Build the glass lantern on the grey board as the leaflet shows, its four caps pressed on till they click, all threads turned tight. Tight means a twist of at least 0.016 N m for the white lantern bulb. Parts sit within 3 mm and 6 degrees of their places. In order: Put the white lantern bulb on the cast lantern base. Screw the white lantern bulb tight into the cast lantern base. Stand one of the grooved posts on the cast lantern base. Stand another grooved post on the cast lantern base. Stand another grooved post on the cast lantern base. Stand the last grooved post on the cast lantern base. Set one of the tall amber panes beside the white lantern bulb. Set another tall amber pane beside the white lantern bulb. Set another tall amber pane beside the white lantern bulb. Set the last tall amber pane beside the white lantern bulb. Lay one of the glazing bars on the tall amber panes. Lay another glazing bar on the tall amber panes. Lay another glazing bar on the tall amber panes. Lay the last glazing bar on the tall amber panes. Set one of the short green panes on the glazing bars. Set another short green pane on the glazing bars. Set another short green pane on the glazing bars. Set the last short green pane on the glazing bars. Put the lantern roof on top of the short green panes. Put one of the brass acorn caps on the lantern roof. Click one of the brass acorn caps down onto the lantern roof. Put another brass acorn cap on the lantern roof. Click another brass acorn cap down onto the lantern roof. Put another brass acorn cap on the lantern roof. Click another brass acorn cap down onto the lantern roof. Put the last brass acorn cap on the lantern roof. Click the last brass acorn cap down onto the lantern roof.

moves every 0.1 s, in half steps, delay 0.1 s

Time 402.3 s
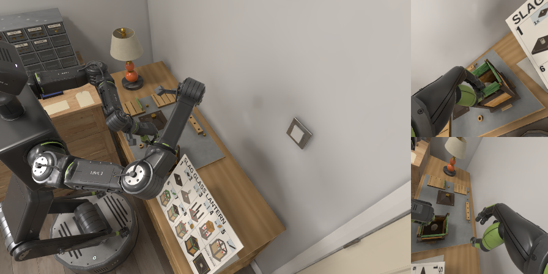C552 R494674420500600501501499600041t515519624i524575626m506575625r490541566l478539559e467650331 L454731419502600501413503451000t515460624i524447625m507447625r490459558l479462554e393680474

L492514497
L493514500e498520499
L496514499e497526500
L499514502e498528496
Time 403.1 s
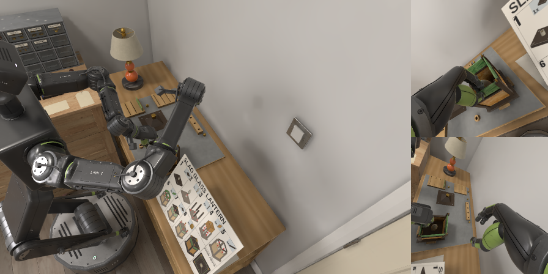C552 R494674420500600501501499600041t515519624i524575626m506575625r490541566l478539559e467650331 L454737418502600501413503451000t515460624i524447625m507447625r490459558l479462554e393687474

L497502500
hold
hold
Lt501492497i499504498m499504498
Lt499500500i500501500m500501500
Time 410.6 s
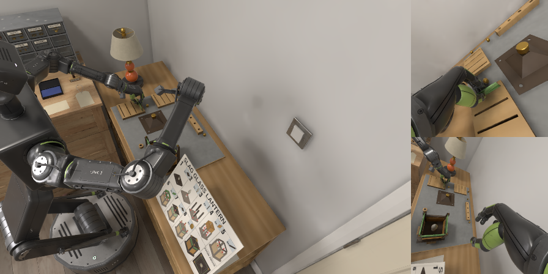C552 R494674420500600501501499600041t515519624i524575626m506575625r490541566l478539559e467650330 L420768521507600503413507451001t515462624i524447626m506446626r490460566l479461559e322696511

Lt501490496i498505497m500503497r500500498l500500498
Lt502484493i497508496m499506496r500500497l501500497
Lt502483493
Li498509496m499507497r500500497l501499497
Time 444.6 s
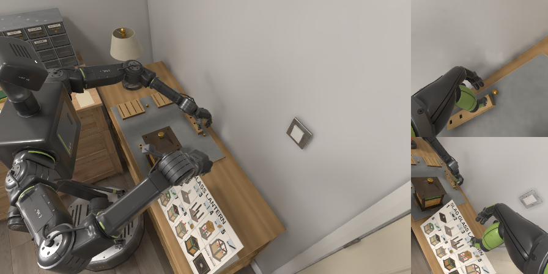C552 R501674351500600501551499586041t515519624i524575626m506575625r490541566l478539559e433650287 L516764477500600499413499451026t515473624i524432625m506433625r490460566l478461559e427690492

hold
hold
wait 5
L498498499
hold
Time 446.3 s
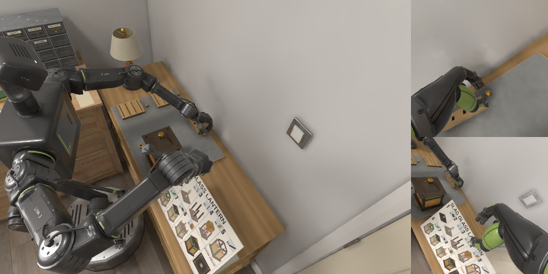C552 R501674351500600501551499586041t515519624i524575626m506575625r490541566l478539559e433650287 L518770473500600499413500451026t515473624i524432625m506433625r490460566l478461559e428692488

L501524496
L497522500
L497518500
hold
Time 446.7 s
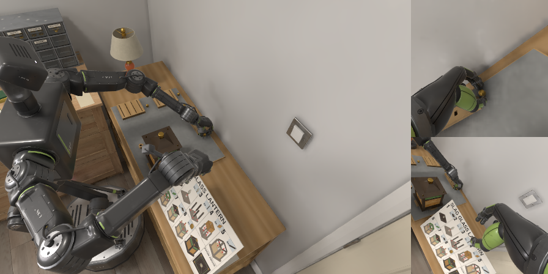C552 R501674351500600501551499586041t515519624i524575626m506575625r490541566l478539559e433650287 L519775472501600499413500451026t515473624i524432625m506433625r490460566l478461559e429696484

L497502500
hold
hold
L496500502t500496500i500505500m500504500
L496498502
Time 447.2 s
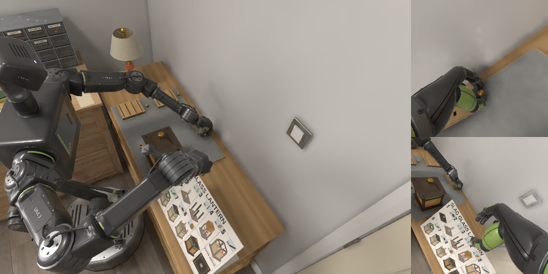C552 R501674351500600501551499586041t515519624i524575626m506575625r490541566l478539559e433650287 L519776472501600499413500451026t515473624i524432625m506433625r490460566l478461559e429697483

Li500505500m500504500
Lt500495500i500505500m500504500
Li500505500m500504500
Lt500495500i500505500m500504500
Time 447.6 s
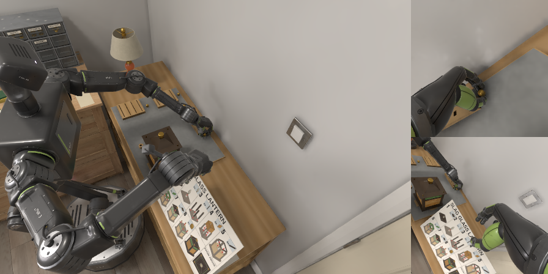C552 R501674351500600501551499586041t515519624i524575626m506575625r490541566l478539559e433650287 L519776472501600499413500451017t515471625i524439626m506438625r490460566l478461559e429697484

Lt500494500i500506500m500504500
Lt500494500i500506500m500504500
Lt500499499i500501499m500505500
Lt501493498i499503499m500501499r500500499
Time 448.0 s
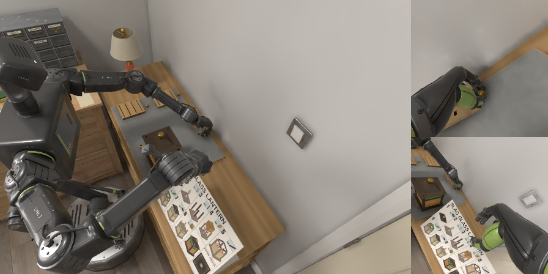C552 R501674351500600501551499586041t515519624i524575626m506575625r490541566l478539559e433650287 L519776472501600499413500451011t515469626i524444626m506442626r490460566l478461559e429697484

Lt501487496i499505498m500503498r500500497l501500498
Lt502482495i498507498m500504497
Li498508497m500506497r500500497l501500497
Lr500500497
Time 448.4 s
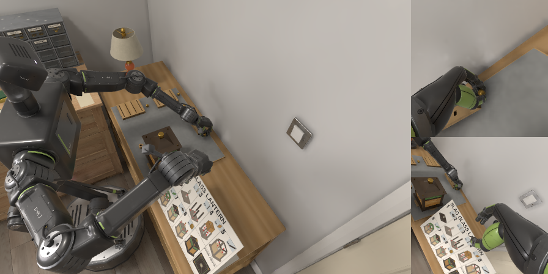C552 R501674351500600501551499586041t515519624i524575626m506575625r490541566l478539559e433650287 L519776472501600499413500451009t515467625i524444626m506442625r491460564l479461557e429697484

Ll501501498
Lt501484495
Lt501486496i499507497l501501499
hold
hold
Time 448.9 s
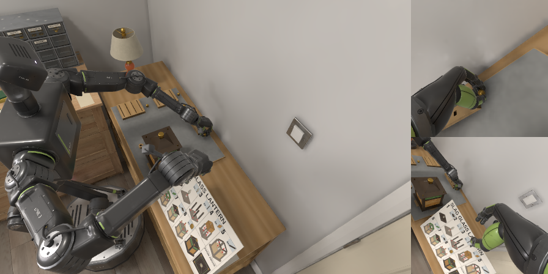C552 R501674351500600501551499586041t515519624i524575626m506575625r490541566l478539559e433650287 L519776472501600499413500451009t515467625i524444626m506442625r491460561l480462555e429697484

hold
hold
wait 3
L500482497
L502460494e506476502
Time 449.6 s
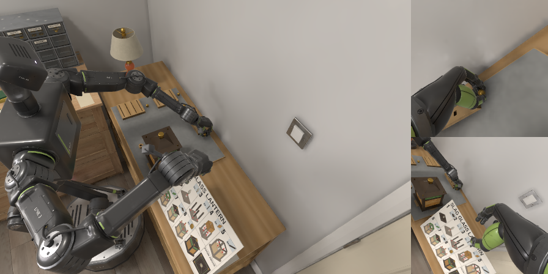C552 R501674351500600501551499586041t515519624i524575626m506575625r490541566l478539559e433650287 L519776472501600499413500451009t515467625i524444625m506442625r491460561l480462555e429697484

L507428482501504498500e507458508
L507404472501508498500e507448511
L498394458500516500500
L490394448499522502500
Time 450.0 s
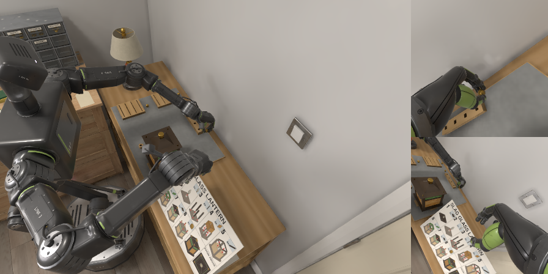C552 R501674351500600501551499586041t515519624i524575626m506575625r490541566l478539559e433650287 L520759467501600499411501455009t515467625i524444625m506442625r491460561l480462555e430688486

L479400440499530502500
L468408431500538500500e491450521
L458420425500542500500
L449430423499546502500
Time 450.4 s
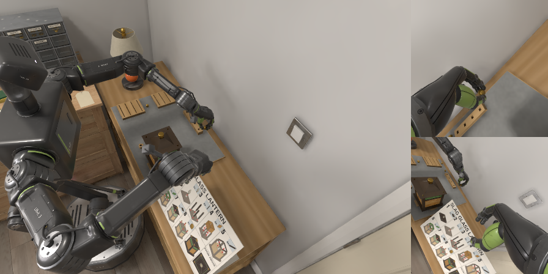C552 R501674351500600501551499586041t515519624i524575626m506575625r490541566l478539559e433650287 L515738453501600500402501479009t515467625i524444625m506442625r491460561l480462555e428677492

L440440418499552502500
L433450418500556500500
L428458417500558500500e492480509
L423466417499558502500e492478507
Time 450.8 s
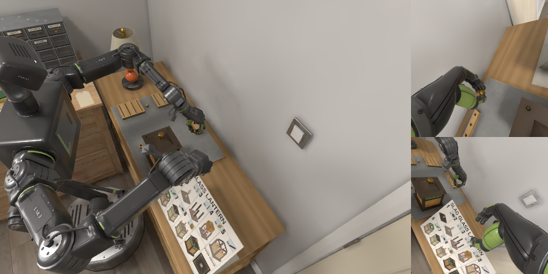C552 R501674351500600501551499586041t515519624i524575626m506575625r490541566l478539559e433650287 L501726435501600500402501519009t515467625i524444625m506442625r491460561l480462555e425670496

L417476418499560502500
L410486420500562503500
L408488426500560500500
L404502434499558502500
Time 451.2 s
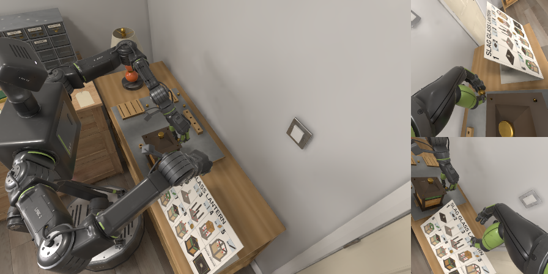C552 R501673351500600501551499586041t515519624i524575626m506575625r490541566l478539559e433650287 L483721417501600500420501560008t515467625i524444625m506442625r491460561l480462555e424667497

L404516451499554502500e497514507
L405526468499546502500e493516512
L431528491499528502500e491514511
L459526506499512502500
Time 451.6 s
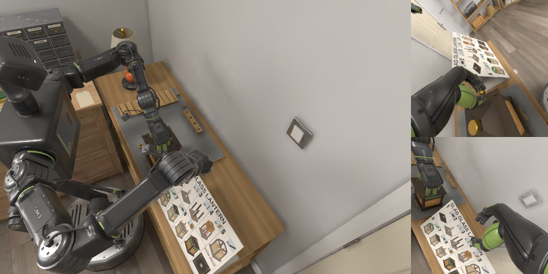C552 R501673351500600501551499586041t515519624i524575626m506575625r490541566l478539559e433650287 L463725407501600500447501585009t515467625i524444625m506442625r491460561l480462555e423669499

L482514506
hold
hold
hold
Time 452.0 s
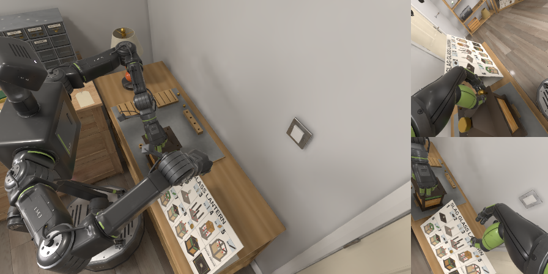C552 R501674351500600501551499586041t515519624i524575626m506575625r490541566l478539559e433650287 L460727408501600499450501586009t515467625i524444625m506442625r491460561l480462555e421671501

hold
L497498503
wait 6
L497500503
hold
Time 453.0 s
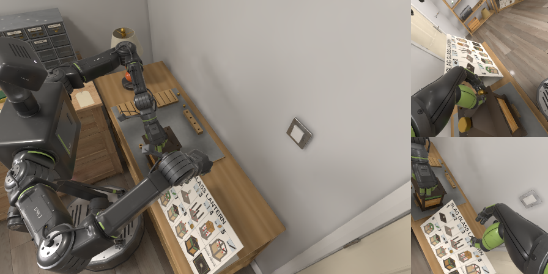C552 R501674351500600501551499586041t515519624i524575626m506575625r490541566l478539559e433650287 L460727408500600499450501586009t515467625i524444625m506442625r491460561l480462555e421671501

hold
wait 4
L497498495
L495498491
hold
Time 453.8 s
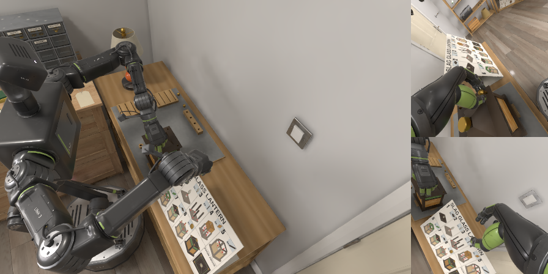C552 R501674351500600501551499586041t515519624i524575626m506575625r490541566l478539559e433650287 L459728408500600499450501586009t515467625i524444625m506442625r491460561l480462555e421671501

L497498497
hold
hold
hold
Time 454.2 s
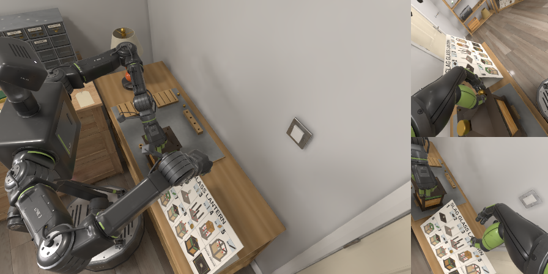C552 R501674351500600501551499586041t515519624i524575626m506575625r490541566l478539559e433650287 L459728407500600499450501586009t515467625i524444625m506442625r491460561l480462555e422671500

L496502502
L496506502
L497506503
L499502502
L499502502
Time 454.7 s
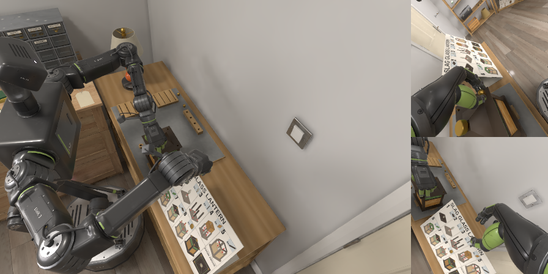C552 R501674351500600501551499586041t515519624i524575626m506575625r490541566l478539559e433650287 L459729407500600499450501586009t515467625i524444625m506442625r491460561l480462555e422672500

hold
L499504502
L497506500
L496508502
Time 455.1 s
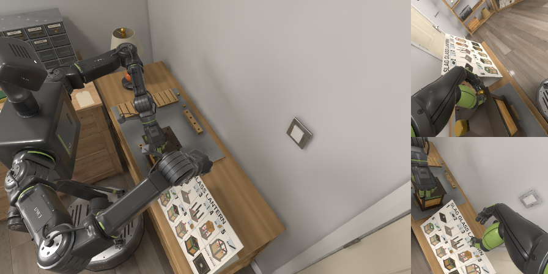C552 R501674351500600501551499586041t515519624i524575626m506575625r490541566l478539559e433650287 L459730407500600499450501586009t515467625i524444625m506442625r491460561l480462555e422673500

L496508502
hold
L497498500
hold
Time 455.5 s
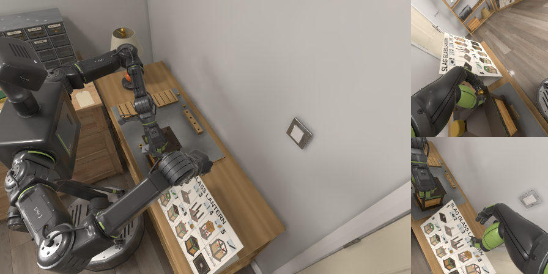C552 R501674351500600501551499586041t515519624i524575626m506575625r490541566l478539559e433650287 L459731407500600499450501586008t515467625i524444625m506442625r491460561l480462555e422674500

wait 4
Lt501487496
Lt501494499i499503499m500503499l499500500
Lt500501500i500499500m500499500l500500501
Lt500502500i500497500m500498500l501500500
Lt500504500i500496500m500496500l501500500
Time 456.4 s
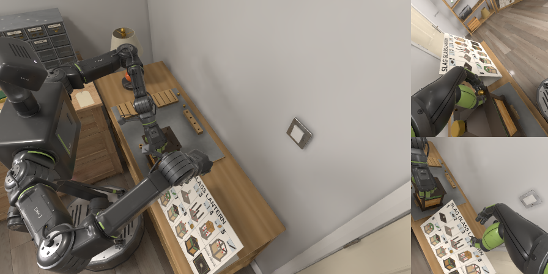C552 R501674351500600501551499586041t515519624i524575626m506575625r490541566l478539559e433650287 L459731407500600499450501586010t514468625i524444625m507442625r491460561l479462555e422674500

Lt500504500i500493500m500495500r500500501l500500501
Lt501502499m500495500r500500502
Lt501500499m500498500l500500502
Li499499500r499500502
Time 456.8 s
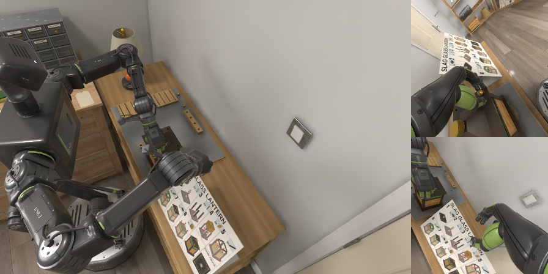C552 R501674351500600501551499586041t515519624i524575626m506575625r490541566l478539559e433650287 L459731407500600499450501586019t514472625i524438625m506437625r491460562l479462556e422674500

Lt500499500r499500502l500500502
hold
Lr500500502
Ll500499501
hold
L497494503l500499501
L497486503
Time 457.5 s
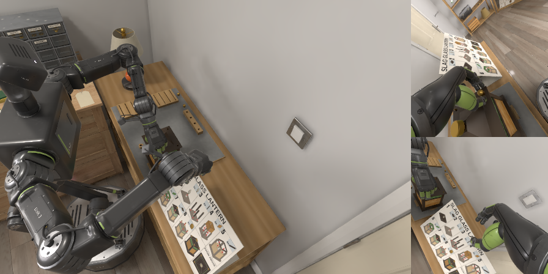C552 R501674351500600501551499586041t515519624i524575626m506575625r490541566l478539559e433650287 L459731407500600499450501586019t515470624i524436625m506436625r490460566l479461559e422674500

L497480503
L498480506
L499486504
hold
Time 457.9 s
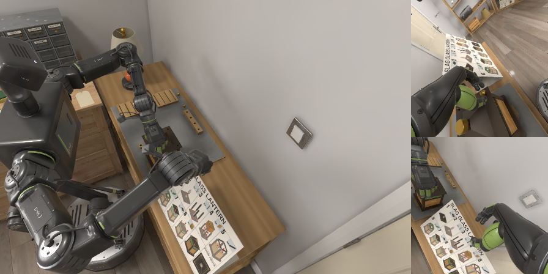C552 R501674351500600501551499586041t515519624i524575626m506575625r490541566l478539559e433650287 L459729407500600499450501586019t515470624i524436625m506436625r490460566l478461560e422672501

hold
Lt500499500i500501500
L496498502t500495500i500505500m500504500
hold
Lt500496500i500505500m500505500
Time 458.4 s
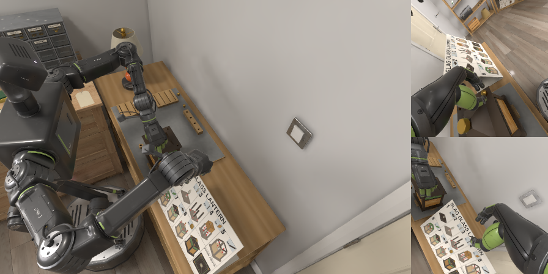C552 R501674351500600501551499586041t515519624i524575626m506575625r490541566l478539559e433650287 L459728408500600499450501586017t515469624i524437625m506437625r490460566l478461560e421672501

Lt500496500i500504500m500505500
Lt500496499i500503499m500502499
Lt501486495i499507497m499506497r500500498l500500498
L499500502t502480492i498510496m499509496r500500497l501500497
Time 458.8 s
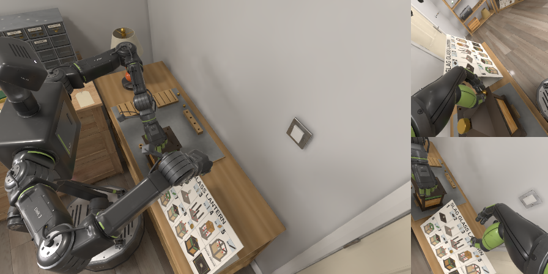C552 R501674351500600501551499586041t515519624i524575626m506575625r490541566l478539559e433650287 L459728408500600499450501586005t515463624i523444625m506443625r490460566l478461560e421672501

Lr500500497
L497502500t501495498i499504499m500502499r500500497l501499497
Lt500502501i500501500m500498501r500500497
Lt500508503i501497501m501496502r500500503l500500503
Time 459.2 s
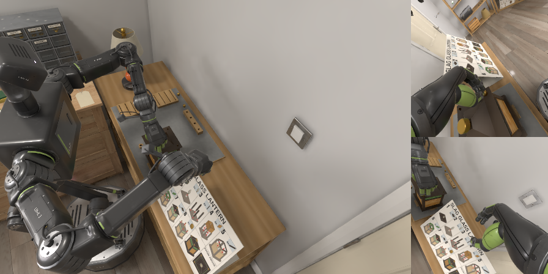C552 R501674351500600501551499586041t515519624i524575626m506575625r490541566l478539559e433650287 L459728408501600499450501586000t515455621i523446624m506447623r490460562l479460556e422672501

Lt500502501i500499500m500499501r500500503l500501503
L496504502i500501500m500500501r500499501l500500501
Li500501500r500499498l500500498
L496502502i500501500r500500497
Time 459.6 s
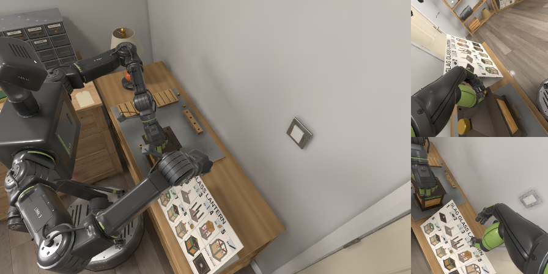C552 R501674351500600501551499586041t515519624i524575626m506575625r490541566l478539559e433650287 L459728407501600499450501586000t515458623i523445624m506447623r490460564l479460558e422672501

Lr500500497l500500498
Lr500499498l500499498
Lr500499498
hold
Lr500499499l501500499
Lr500499499
